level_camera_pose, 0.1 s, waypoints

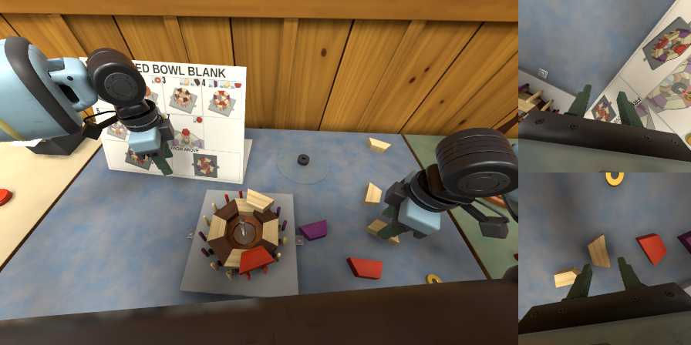R 285 397 160, -1 100 0, -53 0 -85, 47. L -232 354 304, -1 100 0, -26 0 97, 47. Base. Head -4 53. Camera 456, 0 80 61, 100 0 0
R571599290499600500447500415047 L442589326499600500474500597047 B500500500 E500500

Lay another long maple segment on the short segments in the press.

R574600290500600500447500415047 E501499
